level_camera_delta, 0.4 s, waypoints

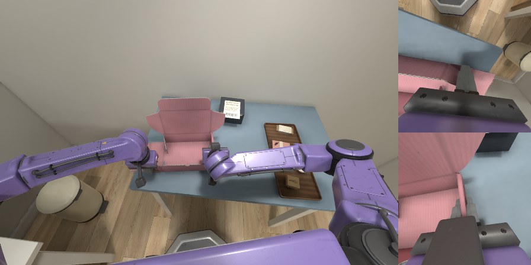R 57 599 364, -2 71 71, 100 0 4, 13. L -193 597 269, -1 100 9, -100 0 -4, 0. Base. Head -8 53. Camera 635, 0 80 60, 100 0 0

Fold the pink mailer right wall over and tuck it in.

R499500501500499500487 L561502542500500500500 B500500500
